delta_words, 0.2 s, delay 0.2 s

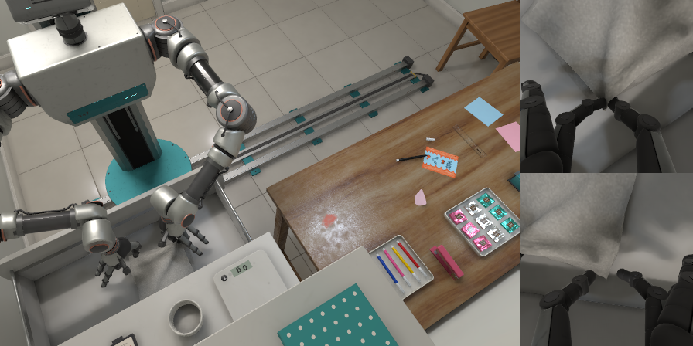R -431 1203 340, 6 100 0, -75 5 -66, 31, tips 0 -25 145, 23 103 129, 0 23 146, -23 100 131. L -280 1224 415, -2 98 -20, -95 4 31, 0, tips 0 10 145, 23 -96 135, 0 -7 143, -23 -99 132. Base. Camera 1857, 1 87 49, 100 -1 0

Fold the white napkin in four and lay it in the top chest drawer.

R left 5 down 6 away 10 tipaway 1 cw 9 tipleft 1t500500500i500500500m500501500r500503497 L right 0t500496498i500496496m500509496r500501501
